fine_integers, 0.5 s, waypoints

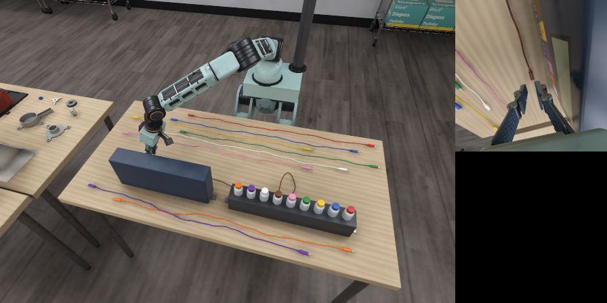R 549 -399 83, -2 -31 -95, 100 -7 0, 22. Base. Camera 1171 133 936, -63 -19 -75, -26 96 -3
54863,-39917,8265,21300,19778,-3399,2187,0,0,0

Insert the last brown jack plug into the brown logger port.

55024,-40058,2284,21397,19689,-3416,2188,25,2,-2
